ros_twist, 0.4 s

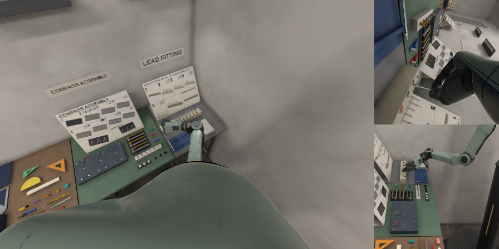R 589 304 899, 60 69 -40, -70 70 14, 0, tips 20 46 149, 22 66 150, 8 53 80, -13 50 71. Base. Head 14 56. Camera 99 18 1689, 54 14 -83, 25 -97 0

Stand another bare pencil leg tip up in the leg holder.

twist: {linear: {x: -0.001, y: 0.001, z: -0.009}, angular: {x: 0.00, y: 0.00, z: 0.00}}
gripper: {position: 0.000}
thumb: {thumb_x: 0.000, thumb_y: 0.000, thumb_z: 0.000}
index: {index_x: 0.000, index_y: 0.000, index_z: 0.000}
middle: {middle_x: 0.000, middle_y: 0.000, middle_z: 0.000}
ring: {ring_x: 0.000, ring_y: 0.000, ring_z: 0.000}
cmd_vel: {linear: {x: 0.000, y: 0.000}, angular: {z: 0.000}}
head: {pan: 0.00, tilt: 0.00}
